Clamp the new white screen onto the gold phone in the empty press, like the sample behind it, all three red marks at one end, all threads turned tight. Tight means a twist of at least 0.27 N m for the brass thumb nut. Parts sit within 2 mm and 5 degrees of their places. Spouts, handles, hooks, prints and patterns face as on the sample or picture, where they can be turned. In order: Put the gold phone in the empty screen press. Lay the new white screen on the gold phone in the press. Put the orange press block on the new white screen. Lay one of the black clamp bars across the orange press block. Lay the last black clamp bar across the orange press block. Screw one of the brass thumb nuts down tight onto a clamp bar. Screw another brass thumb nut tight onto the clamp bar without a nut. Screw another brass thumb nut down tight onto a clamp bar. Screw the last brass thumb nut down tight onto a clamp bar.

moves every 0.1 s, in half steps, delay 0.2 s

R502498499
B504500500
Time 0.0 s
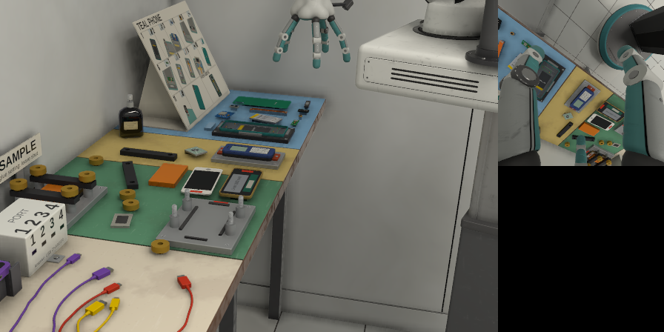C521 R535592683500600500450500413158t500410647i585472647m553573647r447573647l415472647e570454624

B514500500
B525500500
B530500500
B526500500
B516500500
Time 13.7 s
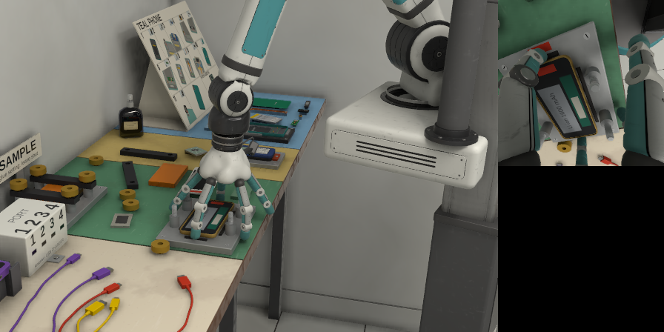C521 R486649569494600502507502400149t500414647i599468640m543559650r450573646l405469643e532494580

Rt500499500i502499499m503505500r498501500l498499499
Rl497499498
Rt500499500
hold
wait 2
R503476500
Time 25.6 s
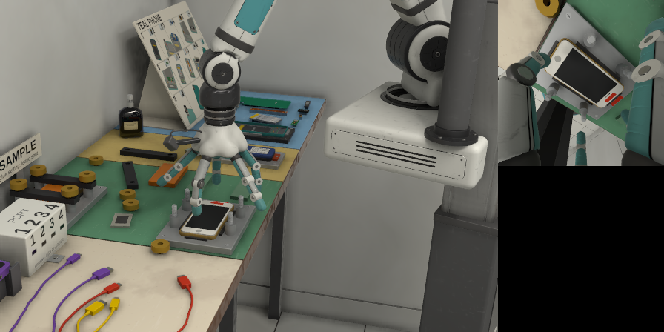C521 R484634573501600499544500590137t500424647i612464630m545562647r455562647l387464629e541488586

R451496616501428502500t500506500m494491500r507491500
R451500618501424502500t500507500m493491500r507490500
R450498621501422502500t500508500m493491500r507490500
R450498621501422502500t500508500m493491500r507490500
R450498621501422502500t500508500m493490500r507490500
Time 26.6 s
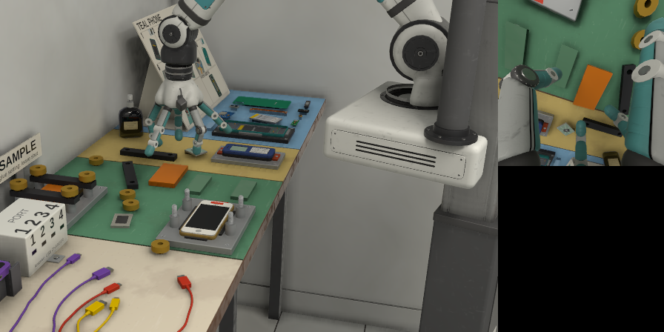C521 R457633635500600499422501562084t500445646i612464630m528539647r472539647l387464629e526501613

R497548512t500500501i500500499m499499500r501499500l500499500
R501530502t500502500
Rt500503500m500499500r501499500l499500500
R503498500501500502500t500506499i501500499m498497499r502497499l504501503
Rt500502500i504499496m501500500r500501500l501500500
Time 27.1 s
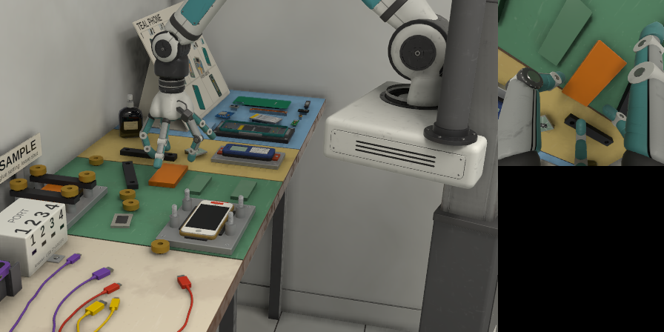C521 R454643641500600500413500549076t500452647i609465633m526537647r474537647l387463629e520507616

R503500500i502499498m501501500r499501500l499500499
R502512499i502499498
R502526499
R502530499
R503524500
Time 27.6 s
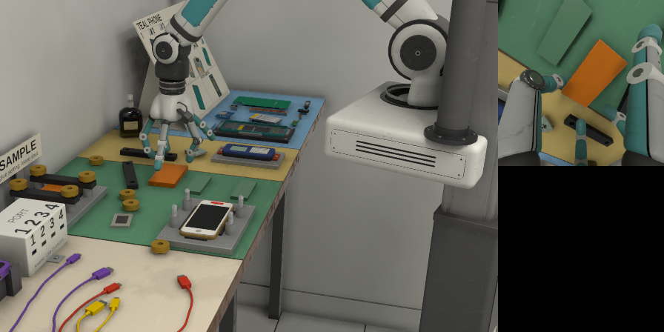C521 R454645641500600500413500549074t500454647i607465634m527536646r474536646l387463629e519508617

R503520500
R503520500
R503512500
hold
hold
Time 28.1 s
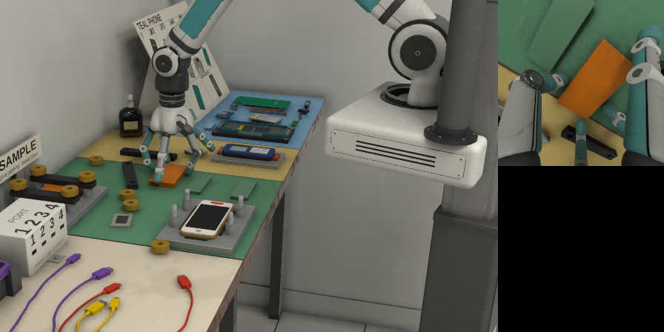C521 R454652641500600500413500549075t500454647i607465634m527536646r473536646l387463629e516512618

hold
Rt500503500i506498495m498498500r501498500
Rt500505500m497496500r503497500
Rt500505500r503497500
Rt500505500m497496500r503497500
Rt500504500m497496500r502496500
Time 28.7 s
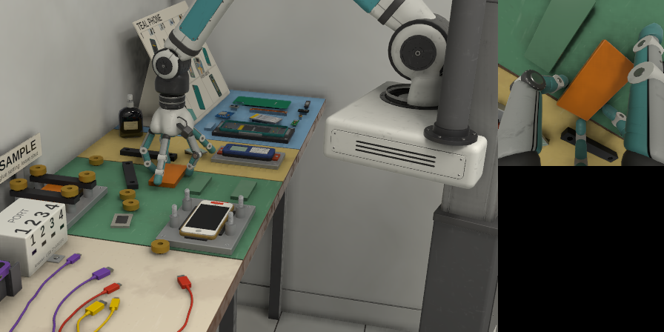C521 R454652641500600500413500549069t500458647i610464632m525534646r475535646l387463629e517512618

Rt500501500m499500500r500499500
Rt500506498i501500499m497496499r502497499l502501502
Rt500512496i498501502m494492497r506493498l506502505
Rt500517494i495502505m491487495r509489496
Rt500515494i493502506l506502505
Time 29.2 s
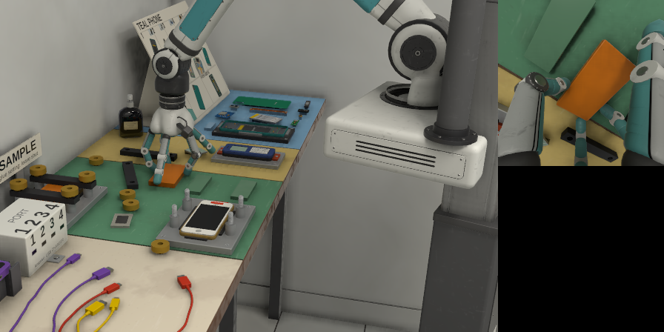C521 R454652641500600500413500549062t500462646i610464632m523532647r477532646l389464630e517512618

Rt500516494i493502506m490485494r509489496l506502505
Ri494502505r508490496l506502505
Rl506502504
Ri497501502r508491496l506502504
Rl507502504
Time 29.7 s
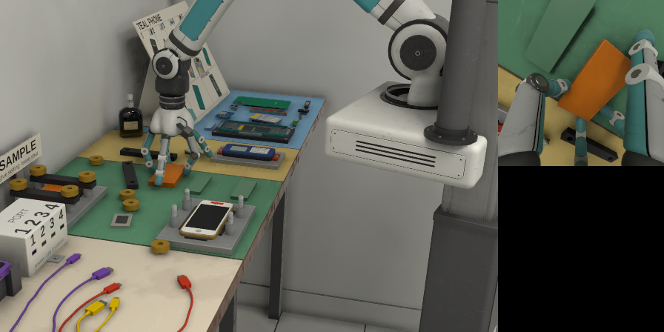C521 R454652641500600500413500549059t500464646i602467639m524532646r478530646l398467638e517512618

R503488500t500515495l507502504
R503470500r509491496l507502504
R503452500r509492496l506502503
R503442500m489486494l506502503
R503440498
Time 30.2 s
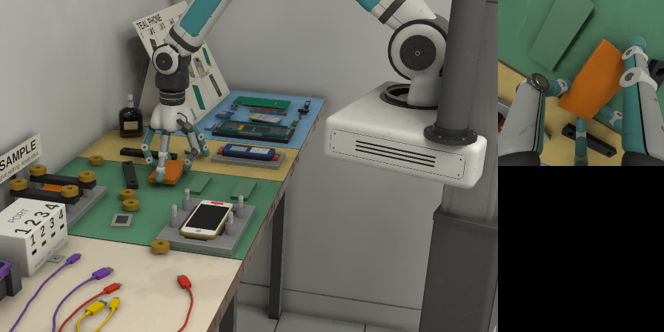C521 R454647641500600500413500549059t500464646i597469642m524532646r479530646l407470643e519509617

R506442491t500513495m489487495r507493497
R512448476m490487495
R524460452
R534474428500502500500r507494497
R542488412
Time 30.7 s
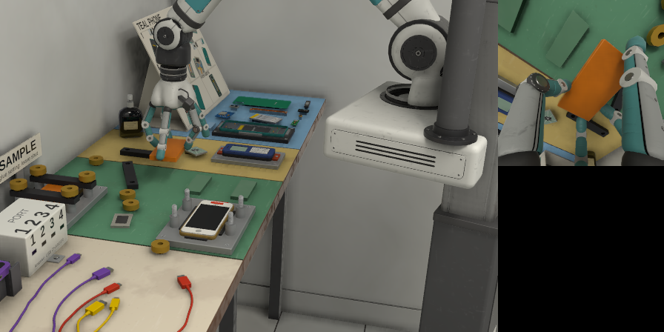C521 R457633635500600500413500549059t500464646i597469642m524532647r479530646l411471645e527500612

R544496405500502500500
R544500405500504500500
R546498404
R546498404497502500500
R546498404497502500500
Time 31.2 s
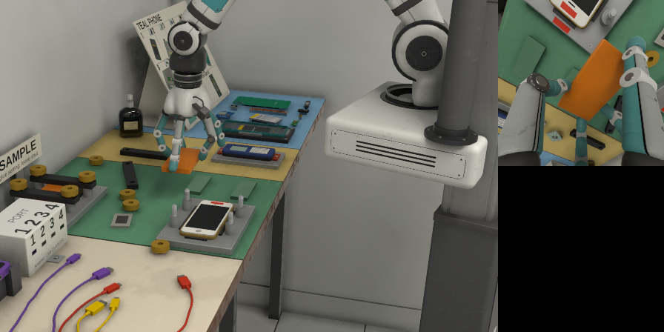C521 R468632610500600501414499551060t500464646i597469642m524532647r479530646l411471645e534492600

R544498405497504500500r508494497
R541500407
R540508413500502500500
R533520431500502500500
R522534456
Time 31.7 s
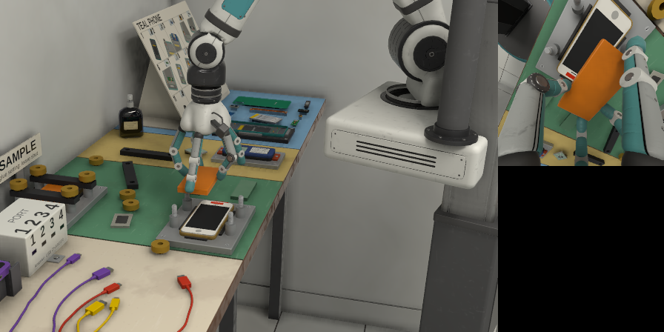C521 R479633585499600501415499553060t500464646i597469642m524532647r479531646l411471645e539488590

R512542479
R507544492
R504534499m488487494r508494497
R501516502
hold
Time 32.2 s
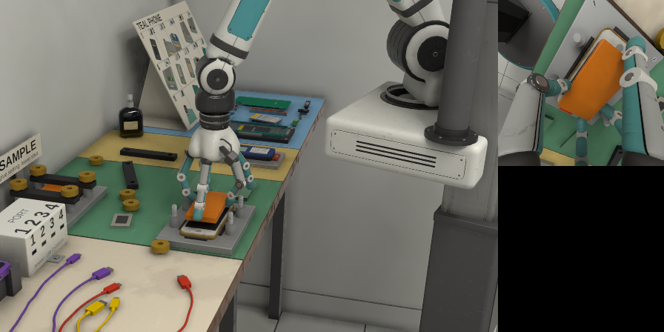C521 R482644578500600501416500554060t500464646i597469642m524532647r479531646l411471645e533493586

hold
R503502500498502501500
R503506500498506501500
R503508500
R501506502
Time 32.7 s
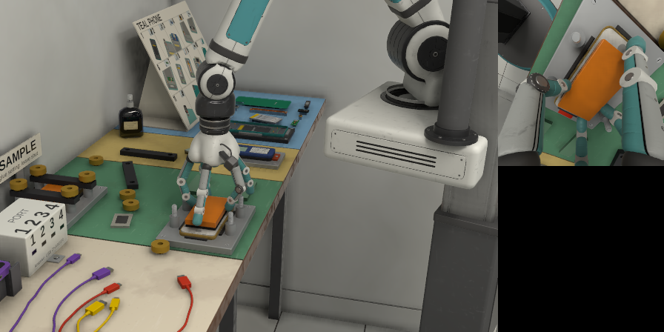C521 R482645578499600500417500555060t500464646i597469642m524532647r479531646l411471645e532494586

hold
R503500500
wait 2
Rt501509497i502499499m490490496r506495498
Rt500503499i501500500m497496499r502498499
Rt500499500m501500500r500501500
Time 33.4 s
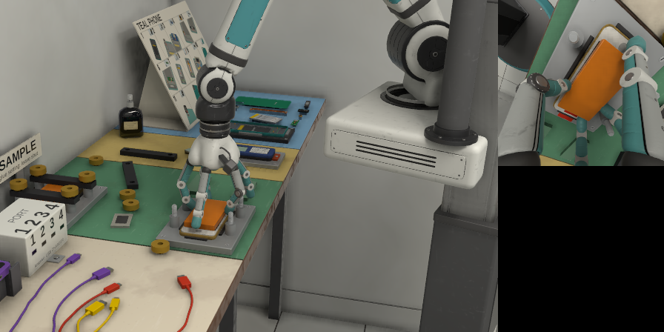C521 R482646578499600500417500556060t500464646i597469642m524532647r479531646l411471645e531494586

Ri499500501m501501500r500501500
Rr500501500
Rt500499500m500501500r500501500
Rt500497500i502500499m501502500r498503500l498499499
Rt500495500m502504500r497504500
Ri502499499m502503500r498503500l497499499
